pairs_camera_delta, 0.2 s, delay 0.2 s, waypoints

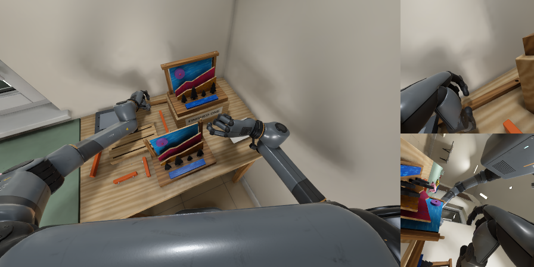R 51 -53 533, -73 -53 43, -64 31 -71, 30, tips 17 15 108, 27 78 109, 6 44 75, -13 40 67. L -291 -172 821, 20 15 97, 27 94 -20, 13, tips 18 -25 107, 26 -65 108, 6 -44 74, -13 -40 66. Base. Head -4 57. Camera 638, 0 -54 -84

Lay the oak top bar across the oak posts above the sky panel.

R: position x=+0 y=-1 z=+0 rotation rx=-0.2 ry=+0.0 rz=+0.0 grip=+1 thumb thumb_x=-1 thumb_y=+1 thumb_z=+0 index index_x=+0 index_y=+0 index_z=-1 middle middle_x=+0 middle_y=+0 middle_z=+0 ring ring_x=+0 ring_y=+0 ring_z=-1 | L: position x=+21 y=-13 z=+14 rotation rx=-6.5 ry=-1.5 rz=-3.2 grip=+1 thumb thumb_x=-1 thumb_y=+0 thumb_z=+1 index index_x=+0 index_y=-2 index_z=+1 middle middle_x=+0 middle_y=+0 middle_z=+1 ring ring_x=+0 ring_y=+0 ring_z=+1 | base forward=+0 left=+0 turn_left=+0.1
